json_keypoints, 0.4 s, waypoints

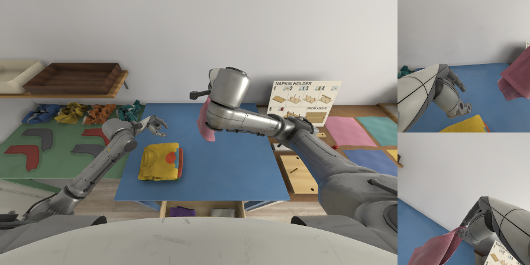R 567 -55 1162, 37 -1 -93, 93 0 37, 0, tips 17 42 133, 18 58 134, 7 48 68, -11 47 60. L 543 178 942, 0 -64 -77, -100 0 0, 19, tips 15 -26 134, 17 -75 136, 7 -47 80, -11 -44 71. Base. Head 0 54. Camera 128 1 1500, 58 0 -81, 0 -100 0
{"right": {"points": [523.1, -54.3, 1274.0, 557.9, -55.0, 1158.8, 576.5, -54.9, 1166.1], "thumb": [17.1, 41.6, 133.3], "index": [17.8, 57.8, 134.4], "middle": [7.0, 48.5, 68.1], "ring": [-10.8, 47.0, 60.1]}, "left": {"points": [542.5, 254.8, 1034.1, 523.6, 177.7, 942.1, 562.3, 177.8, 942.2], "thumb": [14.6, -26.2, 134.0], "index": [16.6, -75.1, 135.6], "middle": [6.6, -47.1, 80.2], "ring": [-10.7, -43.6, 71.2]}, "base": [0.0, 0.0, 0.000], "head": [0.001, 0.943]}

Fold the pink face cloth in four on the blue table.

{"right": {"points": [522.9, -54.2, 1274.2, 557.7, -54.9, 1158.9, 576.3, -54.9, 1166.3], "thumb": [17.9, 54.9, 128.5], "index": [19.6, 44.4, 128.7], "middle": [7.0, 47.9, 68.3], "ring": [-10.8, 47.1, 60.2]}, "left": {"points": [542.4, 254.7, 1034.2, 523.3, 177.6, 942.1, 562.4, 177.7, 942.2], "thumb": [14.4, -26.1, 134.0], "index": [16.5, -74.6, 135.6], "middle": [6.5, -47.0, 79.8], "ring": [-10.8, -43.9, 70.6]}, "base": [-0.1, -0.1, 0.000]}
